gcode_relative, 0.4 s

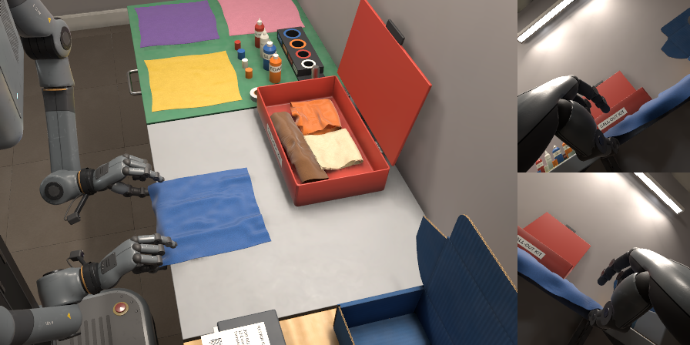R 307 -142 15, 88 0 -47, 47 1 88, 26, tips 17 18 124, 26 76 125, 6 44 75, -13 40 66. L 314 76 13, 87 -13 -47, -47 7 -88, 26, tips 17 -17 123, 26 -75 125, 6 -44 75, -13 -40 66. Base. Camera 300 -844 971, 20 67 -72, 96 -28 1

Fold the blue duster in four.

T1 G91 G1 X0.0 Y0.1 Z3.3
T2 G91 G1 X0.7 Y0.2 Z3.8 A0.0 B0.0 C0.0 S25.9
